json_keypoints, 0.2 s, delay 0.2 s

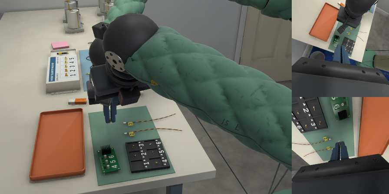R 820 -140 71, 0 -15 -99, 100 -8 1, 5. L 837 46 238, 0 -61 -79, -100 -5 4, 2. Camera 959 600 571, -27 -82 -50, -95 32 0
{"right": {"points": [820.5, -121.2, 189.2, 807.9, -138.6, 70.5, 832.8, -140.6, 70.8]}, "left": {"points": [837.1, 119.8, 333.2, 825.9, 45.8, 238.8, 848.2, 47.0, 237.8]}}

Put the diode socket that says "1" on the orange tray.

{"right": {"points": [820.9, -156.0, 255.3, 816.1, -139.8, 136.0, 836.0, -141.5, 136.7]}, "left": {"points": [837.2, 45.1, 332.8, 827.2, -29.0, 238.4, 847.2, -27.9, 237.5]}}
